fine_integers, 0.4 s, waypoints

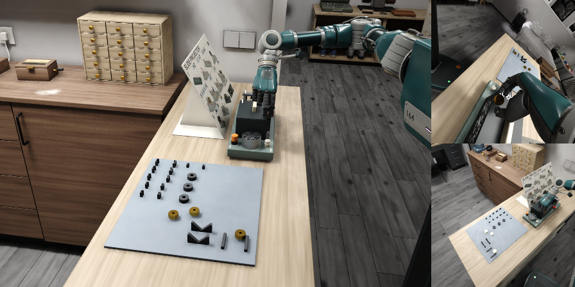R 348 -409 140, 1 0 -100, 25 97 1, 33, tips 15 23 125, 23 71 125, 6 71 126, -10 40 66, -22 39 60. Base. Camera 672 781 695, -11 -87 -49, -99 12 2
34834,-40914,13985,3931,31027,96,3317,1509,2259,12467,2346,7080,12527,646,7071,12556,-991,4010,6611,-2171,3876,5998,0,0,0

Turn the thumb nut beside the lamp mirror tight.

34386,-40987,13934,3933,31029,93,2677,1509,2759,12467,2346,6730,12527,646,6621,12556,-996,4006,6572,-2153,3878,6006,-6,-12,-3
